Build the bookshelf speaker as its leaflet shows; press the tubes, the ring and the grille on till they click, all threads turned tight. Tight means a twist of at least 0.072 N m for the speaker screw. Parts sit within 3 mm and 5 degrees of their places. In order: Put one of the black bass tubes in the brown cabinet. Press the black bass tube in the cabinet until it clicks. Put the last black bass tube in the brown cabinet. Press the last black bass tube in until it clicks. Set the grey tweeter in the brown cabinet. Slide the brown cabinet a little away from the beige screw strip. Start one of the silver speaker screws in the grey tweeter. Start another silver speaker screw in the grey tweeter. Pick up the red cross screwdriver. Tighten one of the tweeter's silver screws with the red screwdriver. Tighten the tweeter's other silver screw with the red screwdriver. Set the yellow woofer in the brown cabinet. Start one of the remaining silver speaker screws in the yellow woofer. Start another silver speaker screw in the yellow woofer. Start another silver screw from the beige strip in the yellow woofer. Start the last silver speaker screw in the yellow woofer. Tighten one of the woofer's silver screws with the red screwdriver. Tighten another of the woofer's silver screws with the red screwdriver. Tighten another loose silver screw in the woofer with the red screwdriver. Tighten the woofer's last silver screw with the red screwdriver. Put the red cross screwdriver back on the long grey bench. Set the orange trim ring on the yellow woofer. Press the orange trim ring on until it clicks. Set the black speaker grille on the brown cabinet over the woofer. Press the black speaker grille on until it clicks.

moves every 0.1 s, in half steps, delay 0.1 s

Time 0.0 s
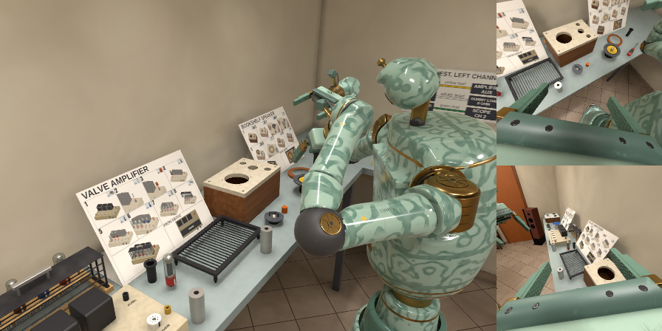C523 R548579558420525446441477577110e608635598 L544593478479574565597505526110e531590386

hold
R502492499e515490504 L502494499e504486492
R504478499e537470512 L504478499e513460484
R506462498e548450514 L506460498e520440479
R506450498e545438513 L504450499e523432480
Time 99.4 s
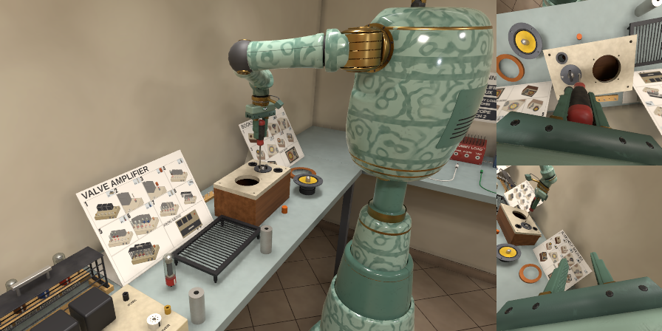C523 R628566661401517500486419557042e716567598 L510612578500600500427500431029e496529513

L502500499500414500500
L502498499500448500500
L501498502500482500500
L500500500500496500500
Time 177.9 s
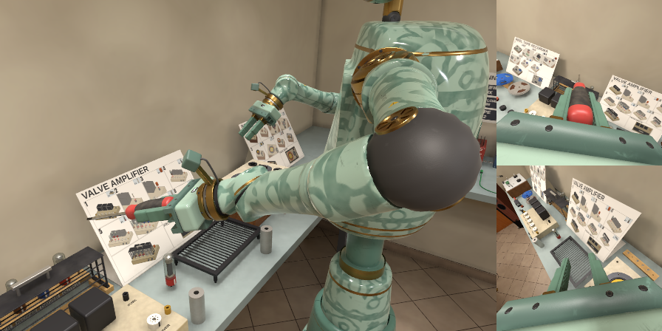C523 R495596528435567464451501587034e594580577 L451585389408531525526500596029e537531325

R500540500e498534506 L500542500e496536500
R502540502e498534506 L502540500e498536500
R502542502e498536506 L502542500e498538500
R500542500e498536506 L500542500e498538500
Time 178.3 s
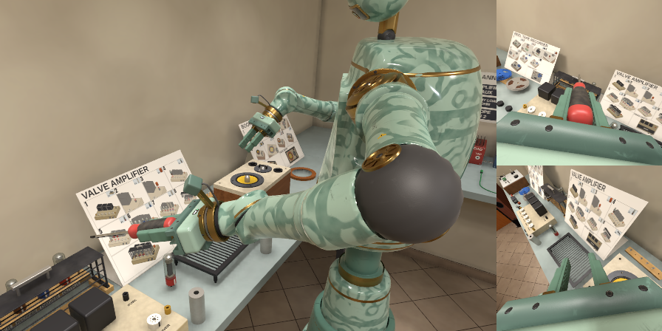C523 R495606528435567464451501587034e594588578 L451595389408531525526500596029e536540325

R500544498e498536506 L500544500e496538500
R500540500e496536506 L500540500e498536500
R500542502e498538506 L500542500e496538500
R500544500e498538506 L500542500500500500500e496538502
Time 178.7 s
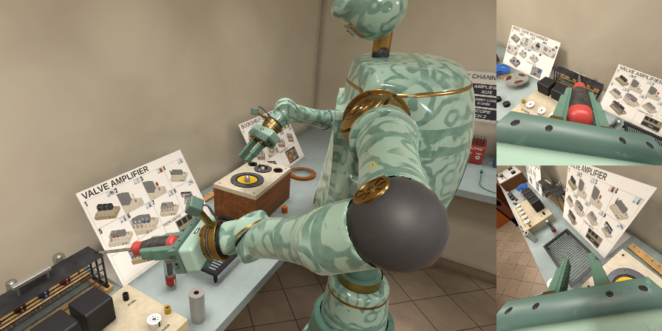C523 R495616528435567464451501587034e593596579 L451604389408531525526500596029e535548325

R502542500e498538506 L500540500e496536502
R502542500e496538506 L500542500e496536502
R500544500500500498500e496538506 L502546500e494538502
R500542500e496536506 L502540500e494534502
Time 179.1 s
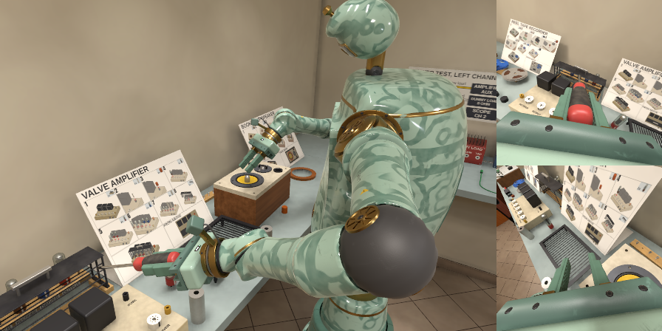C523 R495625528435567464451501587034e593604581 L450614389408531525526500596029e534556326

R500538500500500500500e498534506 L500536500e494530502
R502538500e498534506 L500536500e494530502
R502536500e498534508 L500534500e494530502
R500528500e494532510 L502528500e498524502
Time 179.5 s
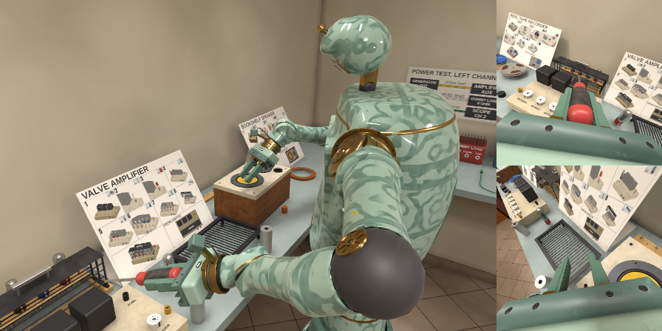C523 R495634528435567464451501587034e592612582 L451623389408531525526500596029e533564326

R500518500e494520508 L502516500e498514502
Re498506504 Le496504502
hold
hold
